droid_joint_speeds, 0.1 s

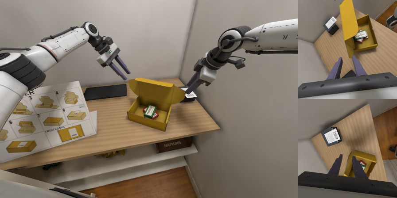R joints 124 20 -127 79 -58 52 -40, 613 -81 1076, 33 23 -91, -94 12 -31, 39. L joints 97 38 -84 44 112 -84 -94, 657 285 1082, 22 -45 -86, -95 12 -30, 40. Torso joints 396. Base. Head 14 41. Camera 152 20 1373, 73 18 -66, 24 -97 0

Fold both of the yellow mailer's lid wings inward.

[-0.01, -0.01, 0.00, -0.02, 0.00, 0.01, -0.01, 0.69, 0.00, -0.04, -0.02, -0.07, -0.04, 0.01, -0.03, 0.69, 0.000, 0.000, 0.000, 0.00, 0.00, 0.00]
